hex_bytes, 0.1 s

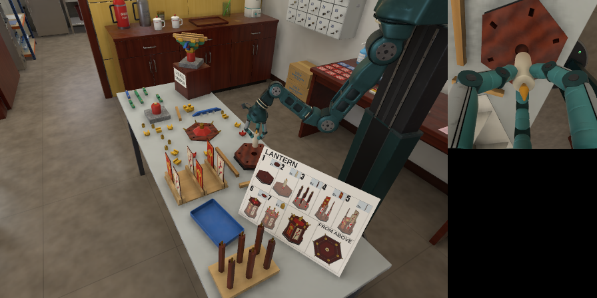R 169 748 1047, 2 100 1, 98 -2 21, 21, tips 0 -16 152, 17 10 152, -18 10 152. Base. Camera 896, 1 62 78, 100 -2 0

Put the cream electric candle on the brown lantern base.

7FB80885E800800800F5B8008008007FA813800800800800800800800
